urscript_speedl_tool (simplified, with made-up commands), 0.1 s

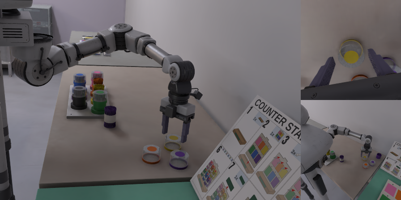R 123 494 976, 0 100 0, 74 0 -67, 71. Base. Camera 544, 3 36 93, 100 -8 0

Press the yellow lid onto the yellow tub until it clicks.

speedl(in_tool([-0.002, 0.004, 0.067, 0.00, 0.00, 0.00]), a=5)
rq_move(90)
set_base([0.000, 0.000, 0.00])
